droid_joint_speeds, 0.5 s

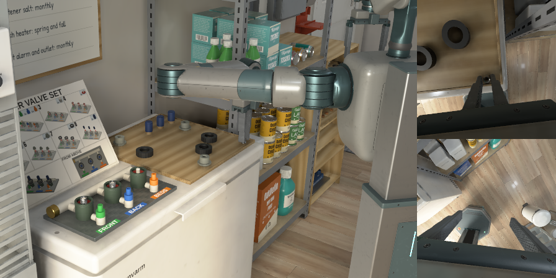R joints 112 35 -81 110 -65 103 -100, 504 -140 1162, 0 0 -100, 0 -100 0, 128. L joints 83 66 -90 132 83 -87 111, 442 327 879, 0 0 -100, 71 -71 0, 22. Torso joints 672. Base. Camera -1382 915 1691, 89 -22 -40, -23 -97 4

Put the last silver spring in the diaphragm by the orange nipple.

[0.00, 0.00, 0.00, 0.00, 0.00, 0.00, 0.00, 0.00, 0.09, 0.01, 0.06, 0.01, 0.12, -0.08, 0.00, 0.89, 0.000, 0.000, 0.000, 0.000]
